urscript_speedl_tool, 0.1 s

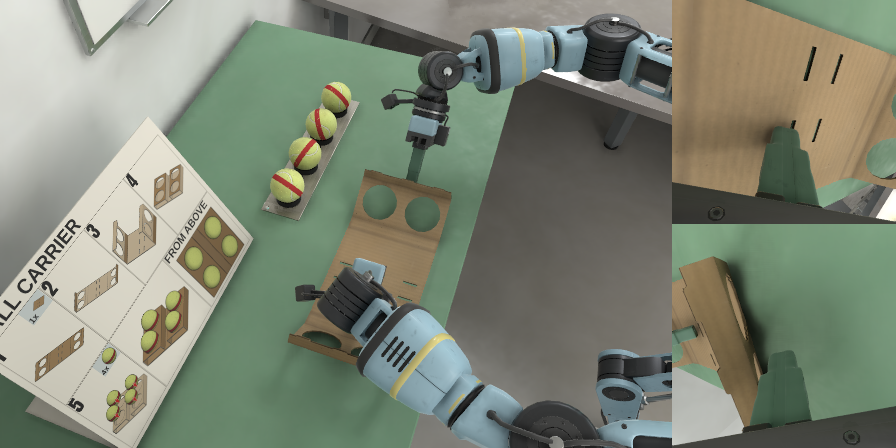R 142 855 746, -22 77 -60, 27 64 72, 0. L 54 886 514, 18 82 54, 28 -57 77, 0. Base. Camera 904, 0 80 60, 100 1 0

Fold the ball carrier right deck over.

speedl(in_tool([0.010, -0.010, 0.013, 0.00, 0.00, 0.00]), a=5) # right
rq_move(255) # right
speedl(in_tool([0.000, -0.004, 0.006, 0.00, 0.00, 0.00]), a=5) # left
rq_move(255) # left
set_base([0.000, 0.000, 0.00])
